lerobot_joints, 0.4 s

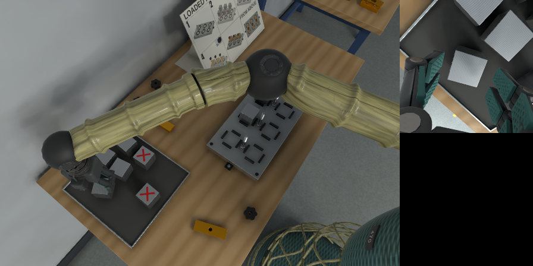R joints 96 -5 74 54 -75 -81 118, 871 234 69, 0 -1 -100, -87 -49 0, 70. Torso joints 624. Base. Camera 497 288 855, 24 -40 -88, -84 -55 2
{"j1.pos": 96.2, "j2.pos": -4.9, "j3.pos": 73.7, "j4.pos": 54.4, "j5.pos": -75.3, "j6.pos": -80.6, "j7.pos": 117.7, "grip.pos": 62, "t1.pos": 624.3, "forward.pos": 0.0, "left.pos": 0.0, "turn_left.pos": 0.0}

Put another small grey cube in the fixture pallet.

{"j1.pos": 94.5, "j2.pos": -5.0, "j3.pos": 71.8, "j4.pos": 54.3, "j5.pos": -75.3, "j6.pos": -77.8, "j7.pos": 118.4, "grip.pos": 62, "t1.pos": 624.3, "forward.pos": 0.1, "left.pos": 0.0, "turn_left.pos": 0.0}
